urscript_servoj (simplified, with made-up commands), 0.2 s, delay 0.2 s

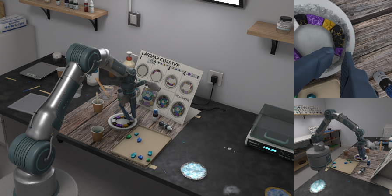R joints 16 43 84 -7 45 127, 664 -206 37, 11 -13 -99, 65 -74 17, 18. Torso joints 45. Base. Camera -878 -606 1034, 85 18 -49, 24 -97 5
servoj([0.2809, 0.7489, 1.4663, -0.1301, 0.7867, 2.2251])
rq_move(204)
set_torso([0.045])
set_base([0.000, 0.000, 0.0000])

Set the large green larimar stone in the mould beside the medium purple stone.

servoj([0.3165, 0.7004, 1.5398, -0.0327, 0.7512, 1.5985])
rq_move(193)
set_base([0.000, 0.000, 0.0001])
